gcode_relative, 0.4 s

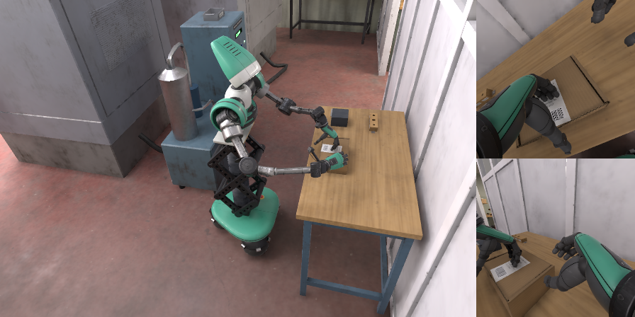R 607 -185 168, 2 78 -63, 85 32 42, 50, tips 15 15 125, 21 79 126, 4 79 125, -12 80 122, -28 82 109. L 554 -23 112, -14 -12 -98, -99 -1 15, 86, tips 9 25 117, 21 -74 124, 4 -77 125, -12 -80 121, -28 -82 109. Base. Camera 610 -1593 1302, -29 72 -63, 95 30 -9

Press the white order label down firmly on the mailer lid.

T1 G91 G1 X0.0 Y0.0 Z0.0 A0.0 B0.0 C0.0 S50.4
T2 G91 G1 X-1.1 Y0.1 Z-7.6 A0.0 B0.0 C0.0 S85.5
